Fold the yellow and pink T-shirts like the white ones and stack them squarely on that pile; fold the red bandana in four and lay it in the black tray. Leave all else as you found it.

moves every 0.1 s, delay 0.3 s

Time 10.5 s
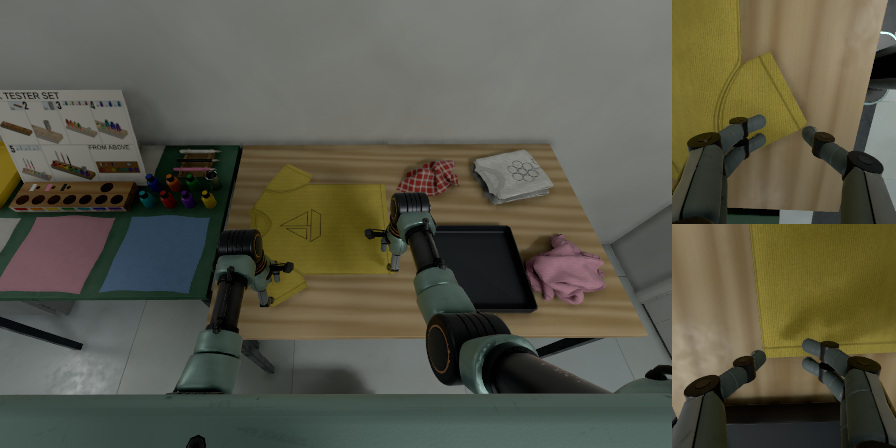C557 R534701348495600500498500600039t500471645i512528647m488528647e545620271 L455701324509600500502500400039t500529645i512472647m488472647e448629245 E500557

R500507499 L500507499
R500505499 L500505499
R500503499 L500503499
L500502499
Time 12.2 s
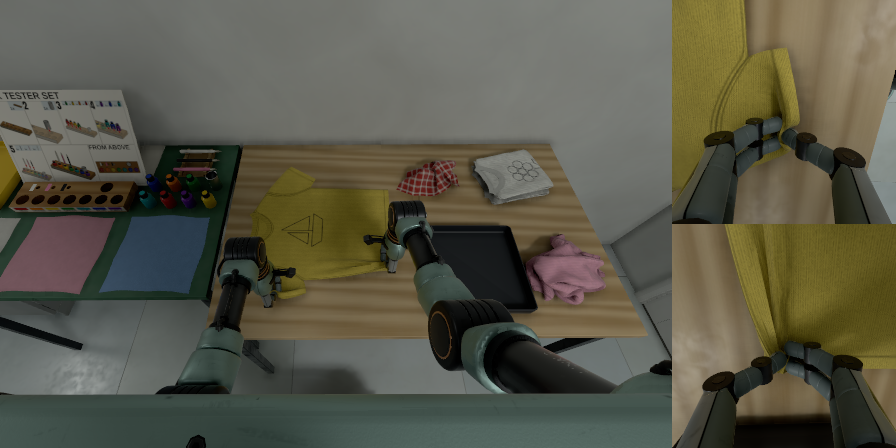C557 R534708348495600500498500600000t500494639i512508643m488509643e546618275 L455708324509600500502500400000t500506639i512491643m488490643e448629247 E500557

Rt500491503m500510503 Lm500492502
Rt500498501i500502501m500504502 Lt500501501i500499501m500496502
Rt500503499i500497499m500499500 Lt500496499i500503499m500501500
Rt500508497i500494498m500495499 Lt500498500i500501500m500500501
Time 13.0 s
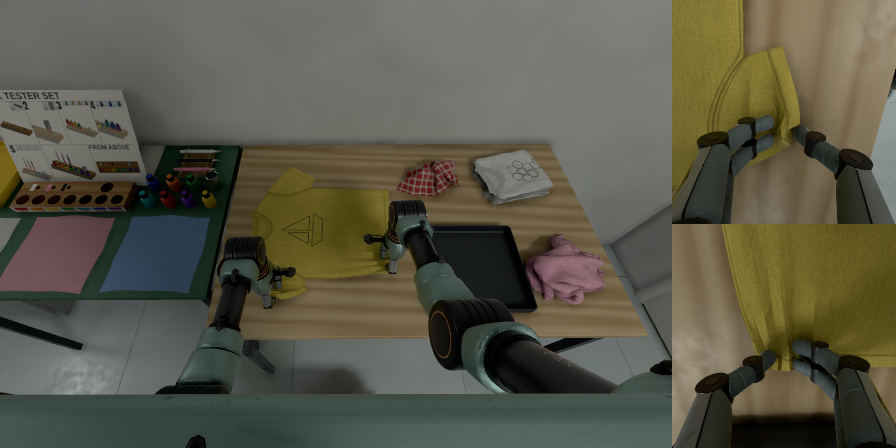C557 R534708348495600500498500600018t500482644i512517645m488517645e546618276 L455708324509600500502500400020t500519645i512481646m488482646e448629247 E500557

Rt500504499i500496499m500496499 Lt500499500i500502500m500500501
Rt500500502i500499501m500499501 Lt500494498i500506498m500504499
Rt500501501i500499501m500499501 Lt500502501i500499501m500499501
Ri500498500 Lt500493498i500505499m500505499
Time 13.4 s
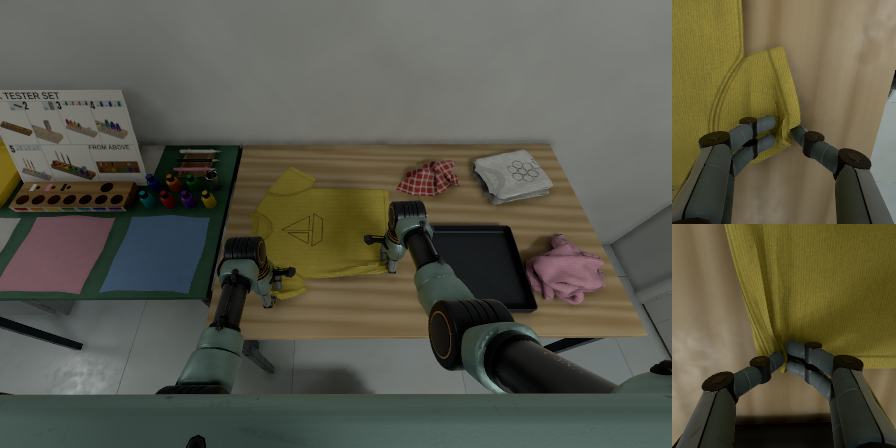C557 R534708348495600500498500600000t500492641i512509643m488509643e546618275 L455708324509600500502500400015t500516644i512483646m488483646e448629247 E500557

Rt500501500i500498500 Lt500486494i500511496m500511496
Rt500499501i500500501m500501501 Lt500483492i500514494m500514495
Rt500502500i500498500m500498500 Lt500484492i500514494m500514495
Rt500503499i500497499 Lt500489495i500510496m500510497
Rt500509497i500493497m500493498 Lt500485493i500513495m500513495
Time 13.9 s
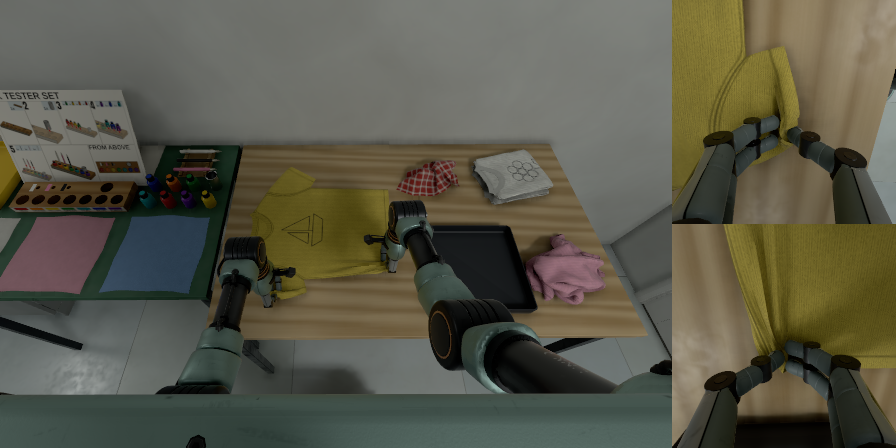C557 R534708348495600500498500600000t500492642i512509644m488509644e546618275 L455708324509600500502500400008t500512643i512487646m488486645e448629247 E500557

Rt500512495i500490496m500491497 Lt500484492i500514494
Rt500518490i500485493m500486493 Lt500483491i500515494m500514494
Rt500519489i500484493m500484493 Lt500483490i500516493m500515493
hold
Rt500519489i500485493m500484493 Lt500482490m500516493
Ri500485492m500484492
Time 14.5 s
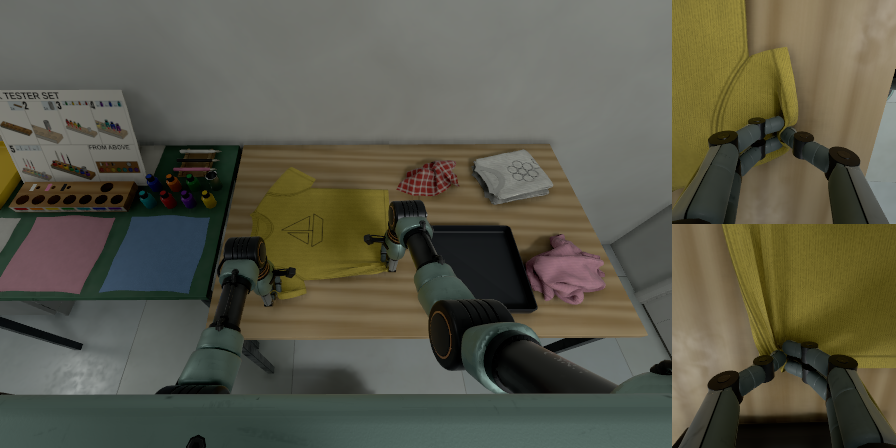C557 R534708348495600500498500600000t500494643i512507644m488508645e546618275 L455708324509600500502500400000t500505642i512492644m488492644e448629247 E500557

Rt500520488 Li500516492
Li500517492m500516492
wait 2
R500496499500500501500 L500495500t500481489
R500492499 L500491501500500499500
R500490499500500502500i500485492 L500487502500500498500
R499489498500499502500 L500486502500500498500
R500488498500500503500 L500485502500500498500
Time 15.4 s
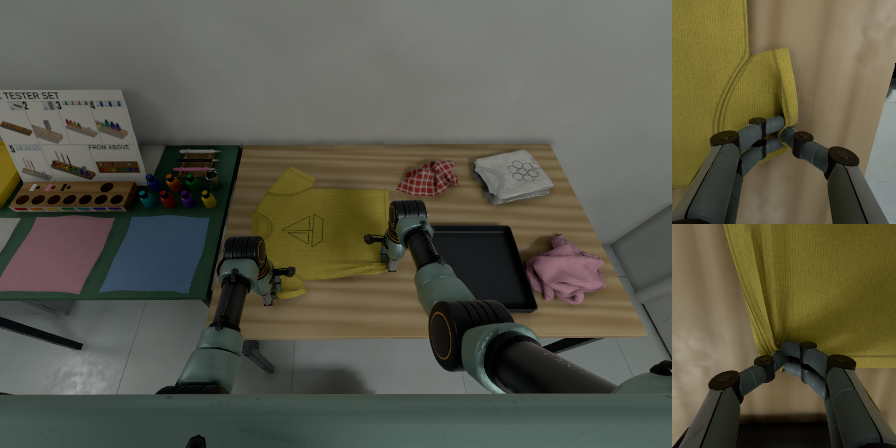C557 R534708348494600500498500600000t500494643i512505644m488507645e546619275 L455707324509600500502500400000t500505642i512492645m488493645e448629247 E500557

R500488498500500503500 L500484503500500497500
R501488498500500503500 L499483503500500497500
R500486498500500503500 L499481503500500497500
R500486496500500503500 L500480503500500496500
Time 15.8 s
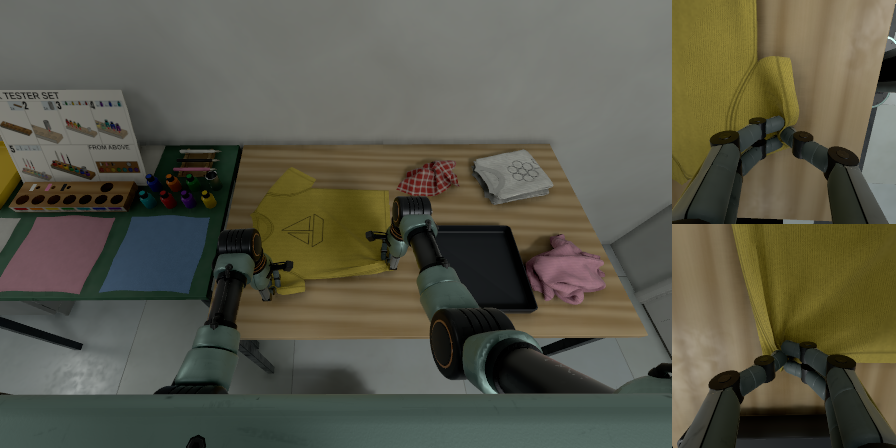C557 R534703348491600500498500600000t500494643i512505644m488507645e547620272 L455702325512599500502500400000t500505642i512492645m488493645e447629247 E500557

R500486495500500503500 L500479504500500496500
R501485494500500504500 L499477504500500496500
R501484494500500504500 L500475504500500495500
R501484492500500504500 L500474505500500494500
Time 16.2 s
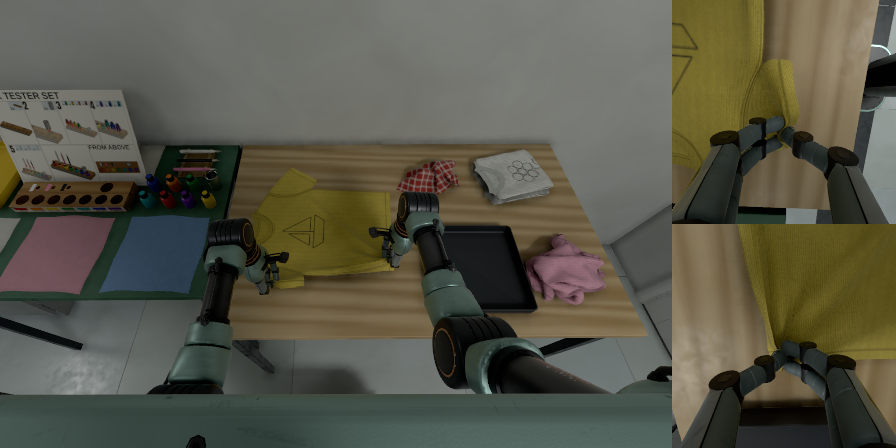C557 R534699347487599500498500600000t500495643i512505644m488507645e548622270 L455695327517599500502500400000t500505642i512492645m488493645e445629247 E500557

R500484493500500504500 L500475504500500495500
R501489495500500503500 L499484502500501497500
R500495498 L500494500
hold
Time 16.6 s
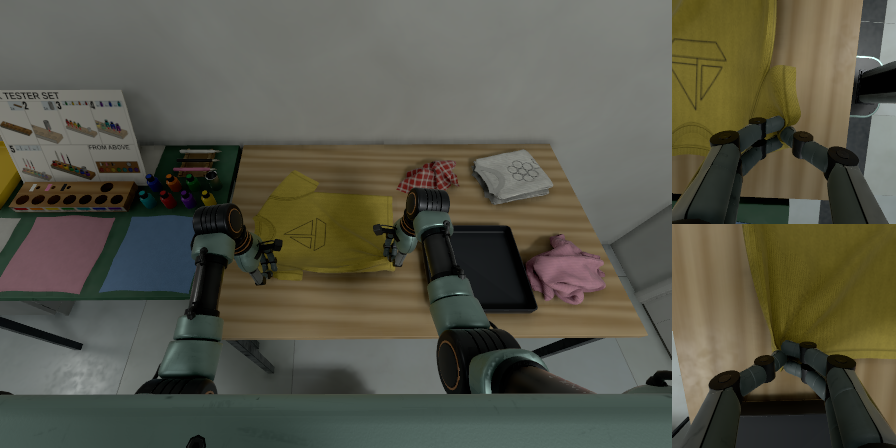C557 R534693345482598500498500600000t500495643i512505644m488507645e549624266 L455685329523597500502500400000t500505642i512492645m488493645e442629249 E500557

hold
hold
hold
hold
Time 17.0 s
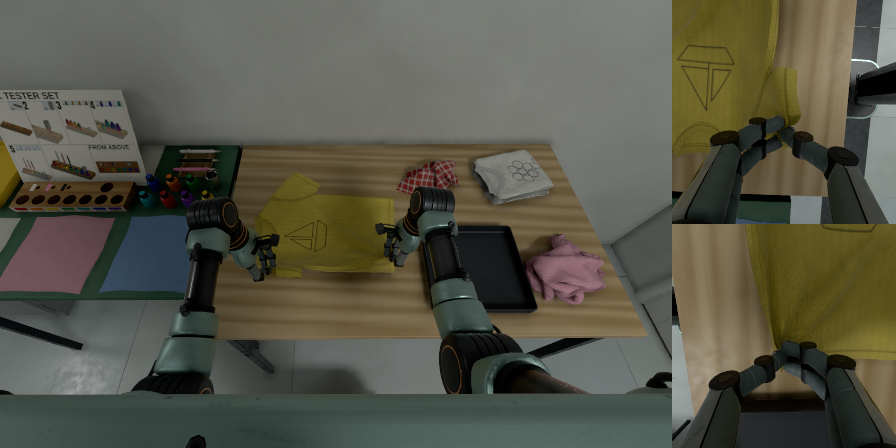C557 R534690344479598500498500600000t500495643i512505644m488507645e550624264 L455681330526597500502500400000t500505642i512492645m488493645e441629250 E500557

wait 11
R500492495500500502500 L500484499501499496500
R500484491500500503500 L499470499501499493500
R500479489500500504500 L499463498500500491500
R500478489500500504500 L499464497500501491500
R501478489499500505500 L499465498500500491500
